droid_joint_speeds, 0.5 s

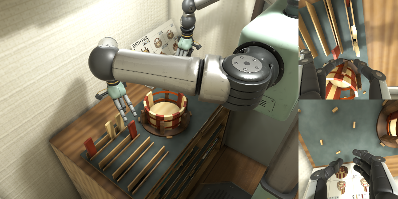R joints 98 39 -118 91 -66 6 53, 562 -261 199, 0 0 -100, 3 100 0, 24, tips 0 -22 145, 23 20 146, 0 20 146, -23 20 146. L joints 93 29 -115 75 -73 12 -57, 578 235 185, -12 2 -99, 97 -23 -12, 26, tips 0 23 145, 23 -96 135, 0 -21 146, -23 -102 129. Torso joints 930. Base. Camera -62 683 951, 51 -52 -68, -74 -67 -5

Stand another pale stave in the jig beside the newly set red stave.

[0.00, 0.00, 0.00, 0.00, 0.00, 0.00, 0.00, 0.81, 0.000, 0.000, 0.000, 0.000, 0.000, 0.000, 0.000, 0.000, 0.000, 0.000, 0.000, 0.000, -0.10, 0.06, -0.01, -0.43, 0.03, 0.11, 0.06, 0.79, 0.000, 0.000, 0.000, 0.000, 0.000, 0.000, 0.000, 0.000, 0.000, 0.000, 0.000, 0.000, 0.000, 0.000, 0.000, 0.000]
